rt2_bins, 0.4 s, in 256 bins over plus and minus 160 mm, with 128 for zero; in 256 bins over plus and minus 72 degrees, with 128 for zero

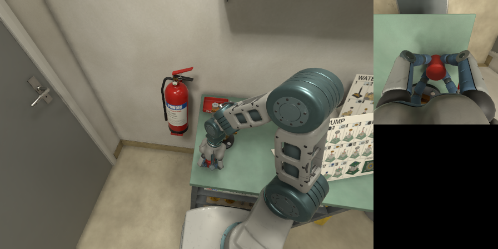R 388 115 849, 0 0 -100, 72 70 0, 37, tips 0 -27 157, 28 0 157, 0 29 157, -28 0 157. Base. Camera 16 173 1560, 62 8 -78, 13 -99 0

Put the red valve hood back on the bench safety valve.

0 129 127 140 128 128 128 222 128 130 126 124 128 125 128 124 125 132 128 125 128 128 128
